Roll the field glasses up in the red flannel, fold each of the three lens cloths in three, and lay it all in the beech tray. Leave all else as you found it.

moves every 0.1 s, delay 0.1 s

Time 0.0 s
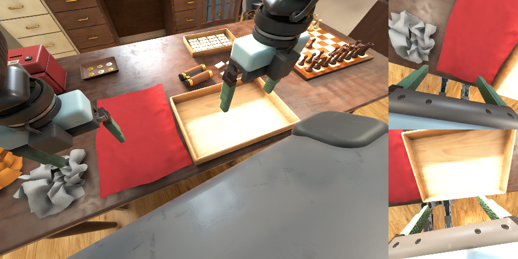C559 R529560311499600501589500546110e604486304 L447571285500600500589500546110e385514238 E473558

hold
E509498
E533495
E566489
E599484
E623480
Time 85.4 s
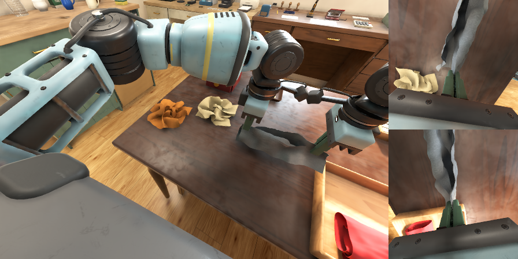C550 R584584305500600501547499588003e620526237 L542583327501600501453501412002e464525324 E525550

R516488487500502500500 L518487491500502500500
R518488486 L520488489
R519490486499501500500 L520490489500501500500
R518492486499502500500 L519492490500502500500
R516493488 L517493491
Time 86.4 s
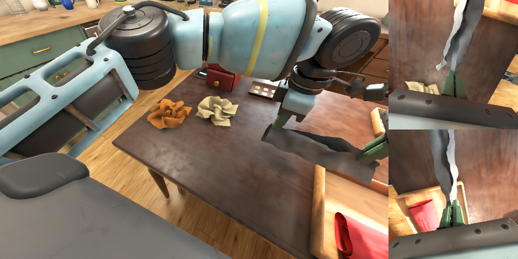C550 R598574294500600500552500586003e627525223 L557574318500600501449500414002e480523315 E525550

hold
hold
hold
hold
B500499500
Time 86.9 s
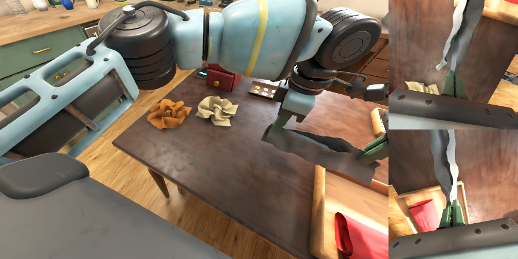C550 R598575294500600500552500586003e627525223 L557574318500600501449501414002e480523316 E525550

B500496500
B500491500
B500486500
B500481500
B500477500
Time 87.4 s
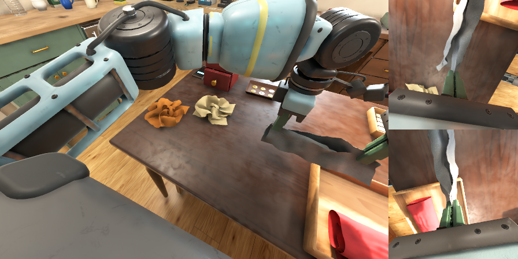C550 R598575294500600500552500586003e627525223 L557574318500600500449501414002e480523315 E525550

B500473500
B500470500
B500468500
B500465500
B500464500
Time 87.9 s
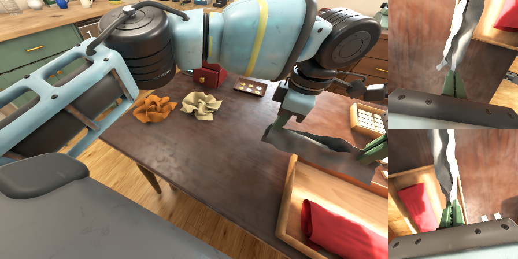C550 R598575294500600500552500586003e625525224 L557574318500600501449501414002e478523316 E525550

B500463500
B500463500
B500463500
B500465500
B500467500
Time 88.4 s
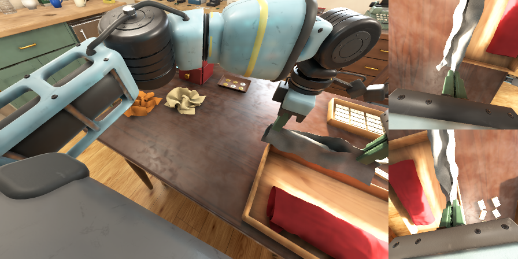C550 R598575294500600500552500586003e626525223 L557574318500600501449501414002e480523316 E525550

B500469500
B500472500
B500476500
B500480500
B500485500
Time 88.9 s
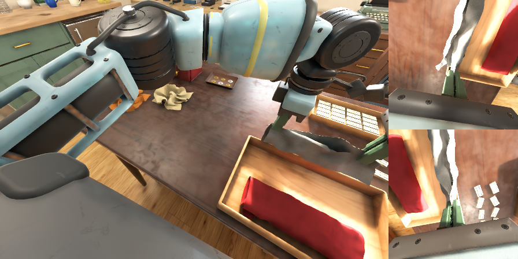C550 R598575294500600500552500586003e625525223 L557574318500600501449501414002e479523316 E525550

B500490500
B500494500
hold
hold
hold
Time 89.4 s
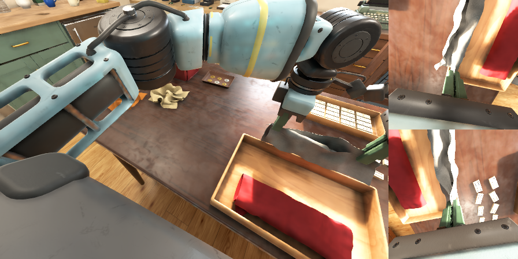C550 R598575294500600500552500586003e627525223 L557574318500600501449501414002e480523316 E525550

E499500
E484501
E456503
E425505
E407507
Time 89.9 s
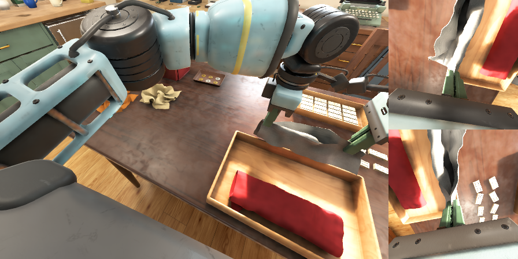C551 R589574308500600500539500592003e627525242 L544574326500600501462501408002e468522312 E517551

E409506
E433505
hold
hold
hold
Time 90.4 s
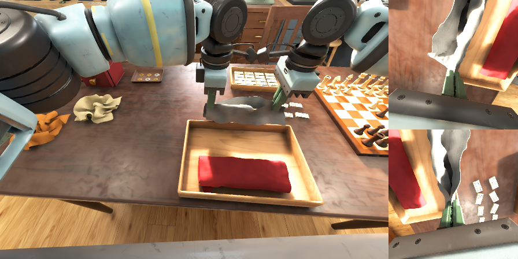C552 R560574333500600500506500600003e618524283 L512573335500600501494501400002e445522298 E498552

hold
hold
hold
hold
hold
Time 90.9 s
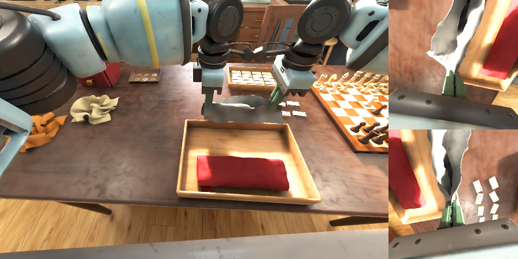C552 R559574333500600500505500600003e617524284 L511573336500600501495501400002e444522297 E497552

hold
hold
hold
R500501500502500500500 L500501500502500500500
R500502499504500500500 L500502499504500500500
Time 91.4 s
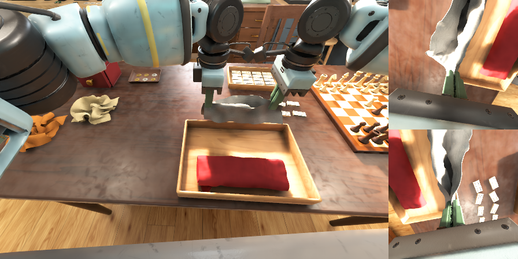C552 R559574333500600501505499600003e618524284 L511574336500600502495502400002e444522297 E497552

R500503498506500500500 L500503498506500500500
R500504498509500500500 L501504498509500499500
R501506498512500499500 L500505498511500499500
R501507497513500499500 L500507497513500499500
R501508497515500500500 L500508497515500499500
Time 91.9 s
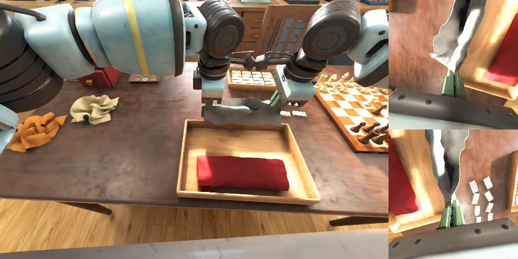C552 R559577332502598519505481598003e623526280 L511576334501598519495519402002e438520297 E497552

R501509497516500500500 L501509497516500499500
R501510496516500499500 L501509496516500500500e495492498
R500511496515500499500 L501510496515501500500
R500511496515500500500 L501510496515501499500
R500511496514500500500 L500511496514500499500
